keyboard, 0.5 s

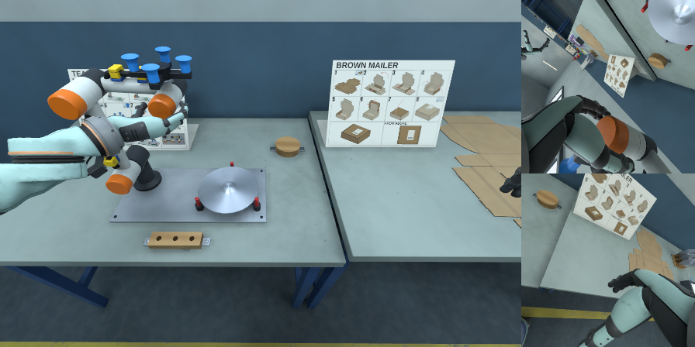R 348 228 166, -19 94 -28, 53 34 77, 81, tips 13 -10 103, 18 89 104, 3 90 105. L -199 221 398, 1 -1 100, -100 -7 0, 66, tips 12 0 104, 18 -78 105, 4 -79 105. Base. Head 0 36. Camera 554, 0 72 69, 100 0 0

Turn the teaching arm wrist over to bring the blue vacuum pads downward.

L> w16 x15 thumb 0 -8 0 index 0 9 0 middle 0 8 0
